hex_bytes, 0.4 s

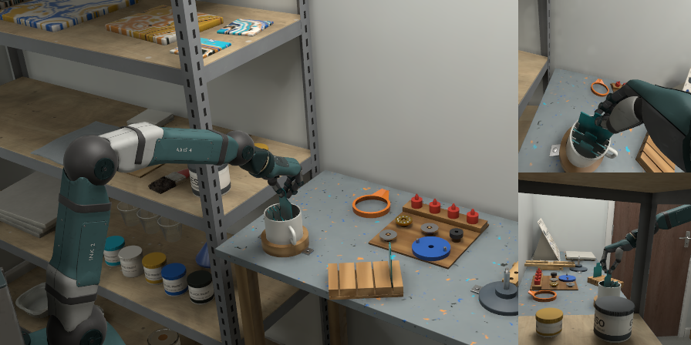R -30 929 1679, -5 94 33, 94 -7 34, 0, tips 15 40 124, 24 53 125, 6 53 125. Base. Camera 1074, -4 46 89, 100 10 0

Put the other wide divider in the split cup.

7657E99747FB7F07FFFFF800800800800800800800800800800800800
